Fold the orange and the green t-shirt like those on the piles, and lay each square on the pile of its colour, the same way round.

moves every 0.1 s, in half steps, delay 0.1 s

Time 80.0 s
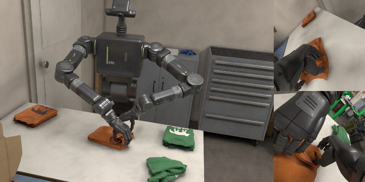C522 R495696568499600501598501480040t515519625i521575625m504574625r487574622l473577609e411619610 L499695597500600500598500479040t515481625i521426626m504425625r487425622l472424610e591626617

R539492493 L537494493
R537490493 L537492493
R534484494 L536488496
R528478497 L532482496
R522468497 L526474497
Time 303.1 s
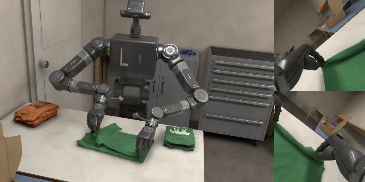C522 R462682570494595468482468407000t514543624i521547625m505551626r487547622l473549610e395643639 L517693538485591462535541584000t515463626i525452625m507450626r490457556l478458551e600649618

R512526535492500503500 L505506511488500503500
R512528531492500501500 L505506509488500503500
R509534525490500501500 L503508510489500505500
R509536521490500501500 L503510508489500505500
R506534515490500503500 L501510506489500505500
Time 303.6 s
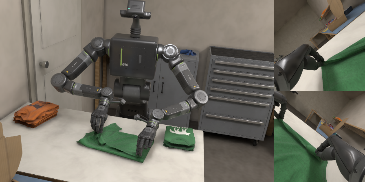C522 R465689578493592461482460410000t514543624i521547625m505551626r487547622l473549610e397648643 L518694540481586453533550580000t515463626i525452625m507450626r490457556l478458551e601653624

R503530512492500503500 L500508504490500503500
R501524508494500501500 L500506504492500503500
R501516506 L500502504
R500508502498500500500 L500500502
Re501496494
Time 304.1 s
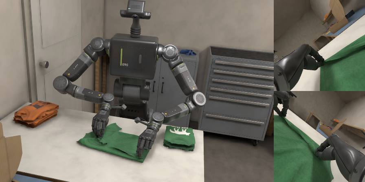C522 R466696580492589456483455412000t514543624i521547625m505551626r487547622l473549610e399652647 L518697541479582447531557576000t515463626i525452625m507450626r490457556l478458551e600658629

L500500500
hold
hold
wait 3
Rt504524488i498489495m499494496r500504500l499504500 Lt504470486i496510495m498511492r500501501l500500501
Rt502503497i500506501m499506499r499514501l498511501 Lt502491495i499494500m499497497r500504504l501501504
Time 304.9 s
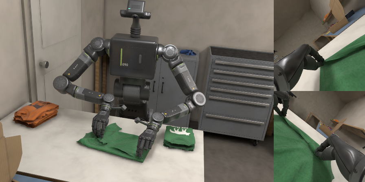C522 R466696580491589455483454413000t514543624i521548625m505551626r487547622l473549610e399652646 L518697541479582447531557576000t515463626i525452625m507450626r490457556l478458551e600658629

Rt501486500i501514501m499509498r500516500l499517501 Lt500508499i499486501m500486500r500502508l501502507
Rt501482501i501516500m500512500r501511500l500517500 Lt500512499i498483500m500485500r500501505l500502504
Rt501483501i500513500m500513500r501508499l501510499 Lt500515501i498484500m500485501r500500503
Rt500493501m500508501l501505499 Lt500507500i499493499m500494500r500500502l500500502
Rt500499500m500503500 Li500499500m500499500
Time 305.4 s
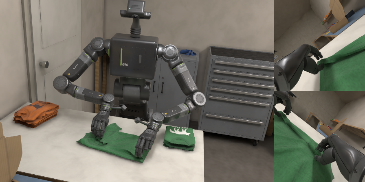C522 R466696580491589455483454413024t515527624i521565626m504565625r488564622l472568610e399652646 L518697541479582447531557576025t515473624i524433625m506432625r490460563l478461557e600658629

Rr500502500 Lt500499500m500502500r500500502
Lr500500502
Ll501501501
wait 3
R500500504504500500500 L500498502502500498500
R503500506508500499500 L500498504508500497500
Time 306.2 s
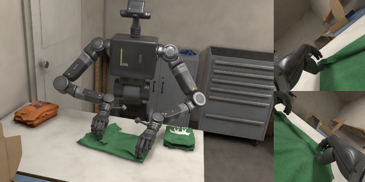C522 R466697580491589455483455413025t515527624i521566626m504566625r488567622l472569610e399652646 L518697541479582447531557576024t515473624i524434625m506433625r490460566l479461560e600658629

R503500508510500499500 L503498508512500497500
R503500510512500497500 L503498512515500494500
R504498514516500496500 L504500514519500492500
R506498515518500496500 L506498515519500492500
R508496519518498498500 L506496519519502492500
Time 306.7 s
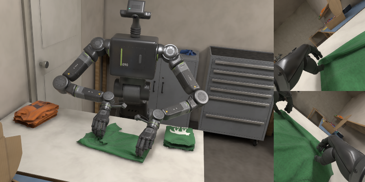C522 R467697583494594466482465408025t515527624i521566626m504566625r488567622l472569610e398651645 L519697544483589458534545583024t515473624i524434625m506434625r490460566l479461560e602653625

R509494521518496498500 L507494521519502492500
R509490523516496496500 L509490523517504492500
R509488523514494496500 L509486523515504494500
R507484523514492498500 L509484523513504494500
R504480520514490498500 L507482523511506495500
